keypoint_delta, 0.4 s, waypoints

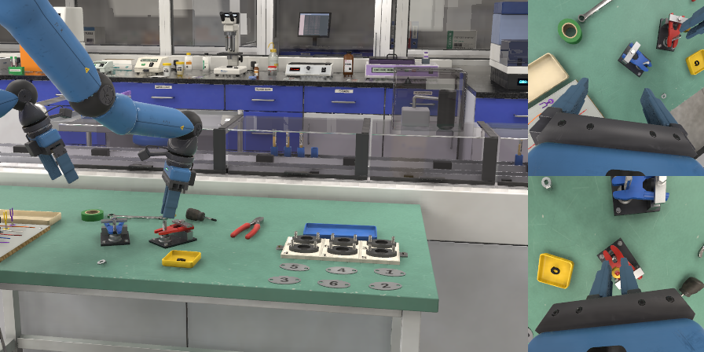R -238 489 1736, -23 97 -1, -30 -6 95, 19. L -504 404 1764, 35 92 17, 62 -10 -78, 94. Camera 572, 0 22 97, 100 -1 0

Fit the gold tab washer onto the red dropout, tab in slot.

R484503494494499508500500494 L500500500
